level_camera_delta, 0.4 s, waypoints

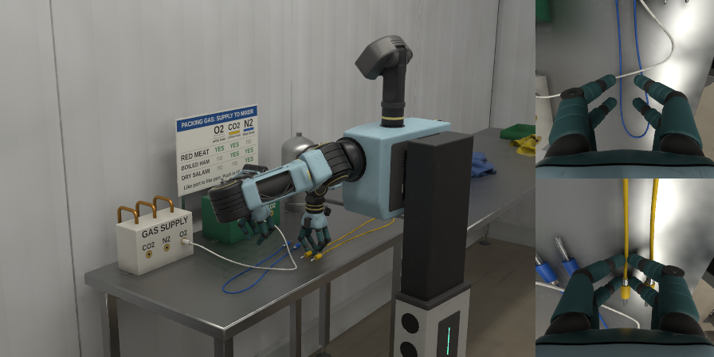R 150 814 2131, 0 100 0, 80 0 -60, 1, tips 18 -6 129, 19 11 129, -19 12 130, -19 -10 130. L -37 707 1972, 2 95 32, 81 17 -56, 22, tips 18 19 131, 19 -19 131, -19 -20 131, -19 20 131. Base. Camera 829, 0 26 97, 100 1 0

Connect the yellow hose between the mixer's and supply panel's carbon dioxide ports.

R486441540501500501499t500508497i500487494m500482492r500517492 L524503508499500500499t500500500i500500500m500499500r500500500 B500500500
